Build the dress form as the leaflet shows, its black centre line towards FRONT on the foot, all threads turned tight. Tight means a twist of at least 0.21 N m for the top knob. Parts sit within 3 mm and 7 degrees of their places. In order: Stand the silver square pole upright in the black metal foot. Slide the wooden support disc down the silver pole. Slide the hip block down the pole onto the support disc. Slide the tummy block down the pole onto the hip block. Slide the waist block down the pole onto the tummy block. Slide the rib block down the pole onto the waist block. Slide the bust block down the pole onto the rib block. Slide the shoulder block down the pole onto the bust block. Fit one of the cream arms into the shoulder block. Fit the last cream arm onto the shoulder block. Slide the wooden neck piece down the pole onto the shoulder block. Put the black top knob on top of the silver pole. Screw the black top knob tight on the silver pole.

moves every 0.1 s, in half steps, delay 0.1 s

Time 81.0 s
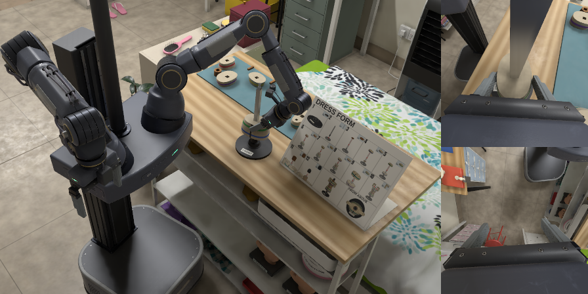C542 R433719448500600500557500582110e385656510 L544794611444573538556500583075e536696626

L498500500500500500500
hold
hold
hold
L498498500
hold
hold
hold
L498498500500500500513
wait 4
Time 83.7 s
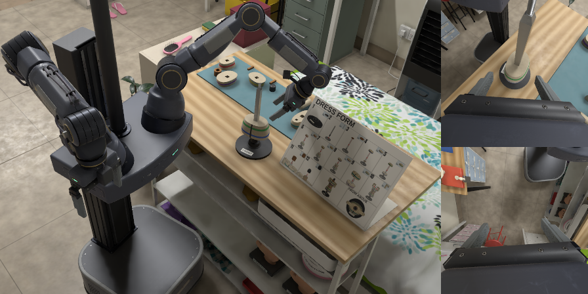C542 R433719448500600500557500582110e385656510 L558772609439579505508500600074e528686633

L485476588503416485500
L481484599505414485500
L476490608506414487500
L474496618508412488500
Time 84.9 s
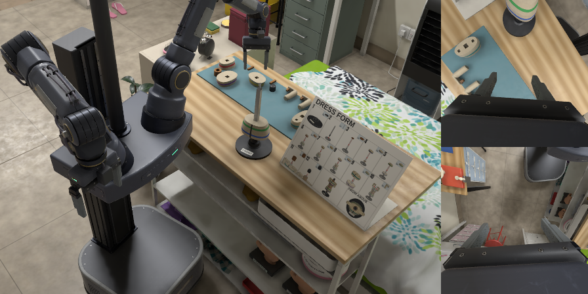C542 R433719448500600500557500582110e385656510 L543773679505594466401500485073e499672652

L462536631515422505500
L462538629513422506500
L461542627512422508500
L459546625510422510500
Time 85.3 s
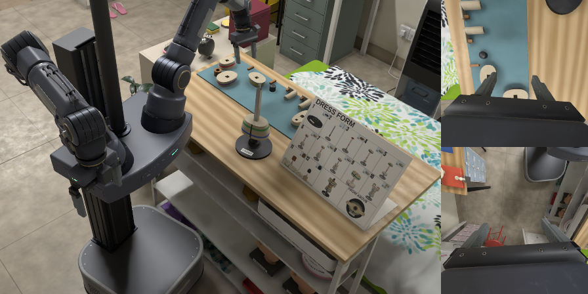C542 R433719449500600500557500582110e385656510 L536781706516597482425500434073e500680661

L459548625508420511500
L457552625508416513500
L456554621506414513500
L456558619503410516500
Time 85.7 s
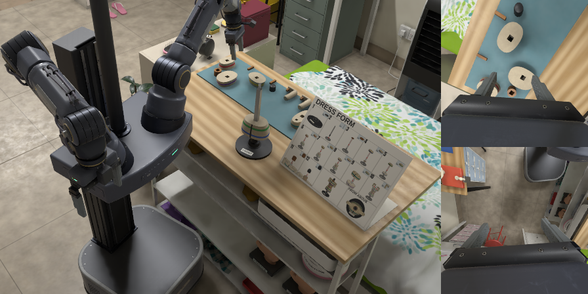C542 R433719449500600500557500582110e385656510 L526793735513599497481500402073e504695671

L462554606501412516500
L466552593499410516500
L475538563498422513500
L482524536497440509500
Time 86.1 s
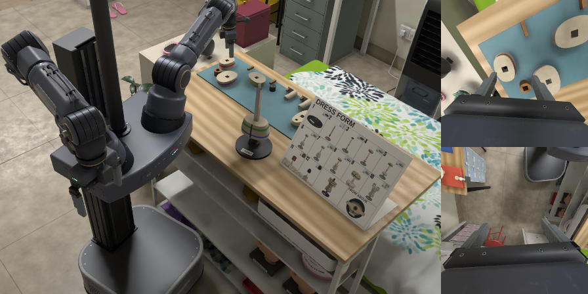C542 R433719449500600500557500582110e385656510 L519802753503600501535500406073e504718681

L494506513499466504500
hold
L500498498500496502500
L500500498
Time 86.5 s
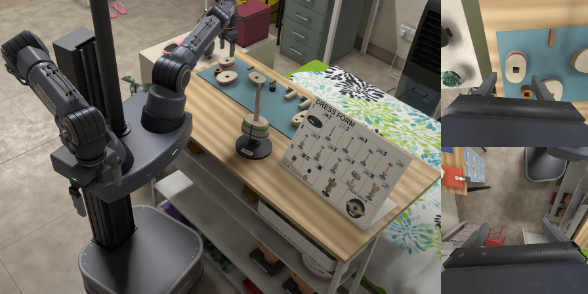C542 R433719449500600500557500582110e385656510 L518804756500600500554501416073e503722683

hold
hold
L500506498
L501520496500500498500
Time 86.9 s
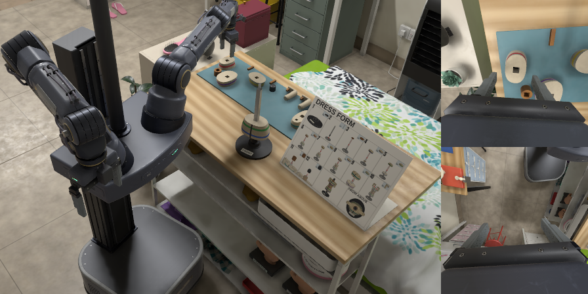C542 R433719449500600500557500582110e385656510 L518805756499600500554501416073e504723683

L503536495
L501546496
L502550498
L500546498
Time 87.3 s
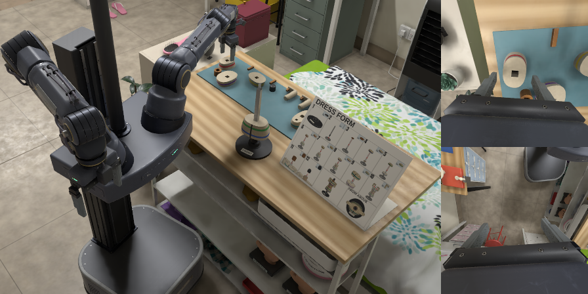C542 R433719449500600500557500582110e385656510 L519813755500600500554500416073e503728684

L500536498
L498526500
L500514500
hold
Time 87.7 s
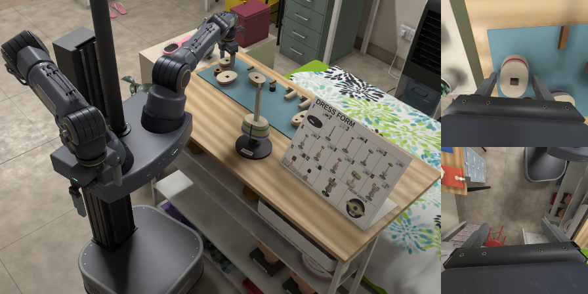C542 R433719449500600500557500582110e385656510 L519820756500600500554500416073e503733684

hold
hold
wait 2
L497498496
hold
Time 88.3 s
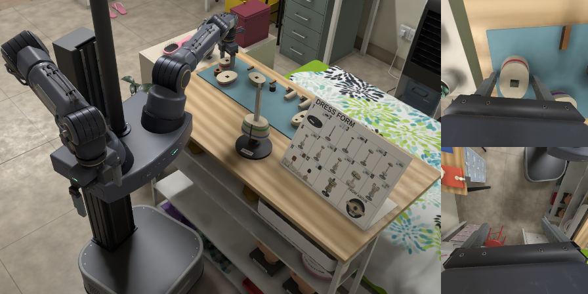C542 R433719449500600500557500582110e385656510 L519820755500600500554500416073e503733684

hold
hold
L500498498500500498480
hold
hold
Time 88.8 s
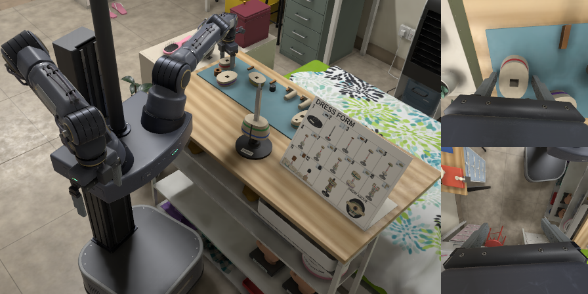C542 R433719449500600500557500582110e385656510 L519820755501600500554500416073e503732684

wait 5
L498498498500500500490
hold
hold
hold
L500494498
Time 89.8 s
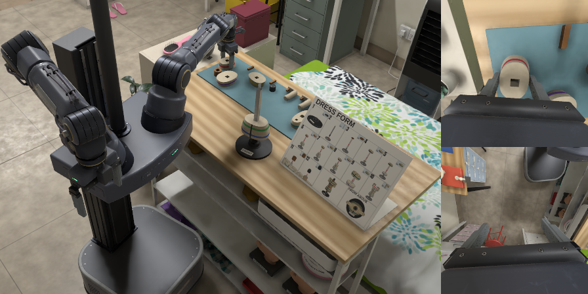C542 R433719449500600500557500582110e385656510 L519820755501600500554500416060e503732684

L500486498
L500472498
L498454500
L500436498500502500500
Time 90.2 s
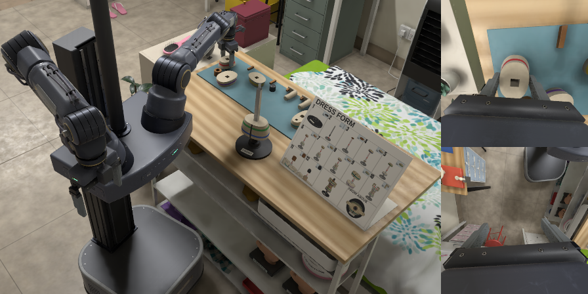C542 R433719449500600500557500582110e385656510 L519815755501600500554500416060e503728684

L499416494500514500500
L502398486500532500500
L506386462500560500500
L509390437500580502500
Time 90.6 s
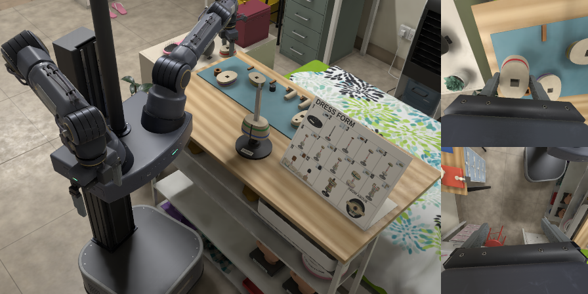C542 R433719449500600500557500582110e385656510 L519796752501600500534500406060e505712679

L514396416500590502500
L516404404500592500500
L518410393498592500500
L519416389498588500500
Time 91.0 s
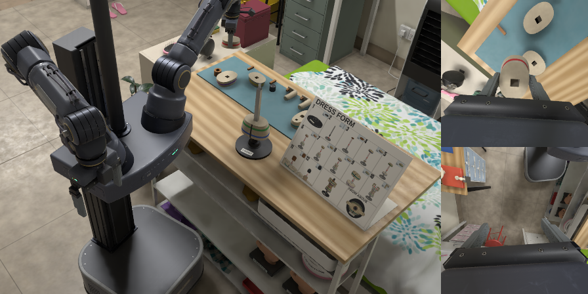C542 R433719449500600500557500582110e385656510 L523777734501600500471501404060e505686664

L519422389498586502500
L518426385500586500500
L518430383498584500500
L520432383498584500500
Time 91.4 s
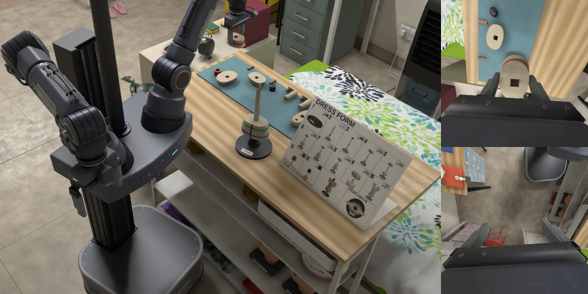C542 R433719449500600500557500582110e385656510 L526762711501600500422500437060e497668647

L522434380500586502500
L522438380500586500500
L520440381498584500500
L519442379498584500500
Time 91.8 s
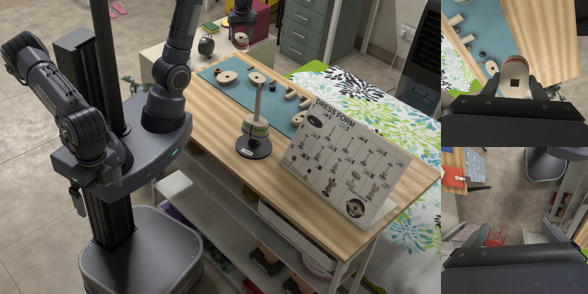C542 R433719448500600500557500582110e385656510 L531748683500600500400500500060e483658634

L521442375500586500500
L521446377500588500500
L523450378498588502500e449490478
L523452376498590502500
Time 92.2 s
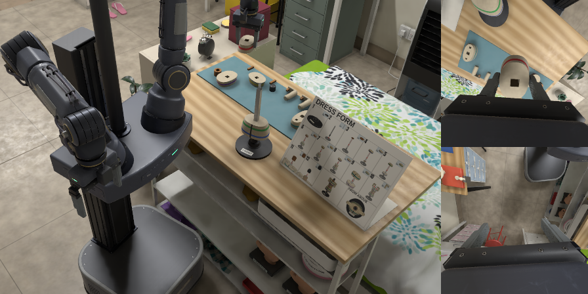C542 R433719448500600500557500582110e385656510 L535738661500600500415500552060e469654628

L523456374500592500500
L524460372498596500500
L524468370498600500500
L523478376498602500500
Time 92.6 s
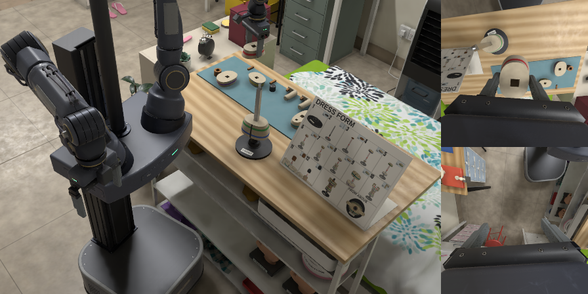C542 R433719448500600500557500582110e385656510 L540729632499600500475499597060e464654629

L520494381500606500500
L518514393500606500500
L513544425498594500500
L508562454498578500500
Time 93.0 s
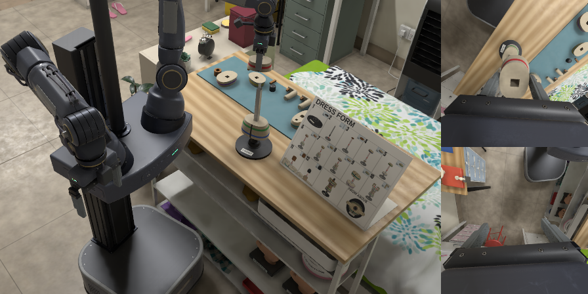C542 R433719448500600500557500582110e385656510 L543733613499600501538499593060e470655633

L502556479498546500500
L501534494
L498514500500502498500
L498504502
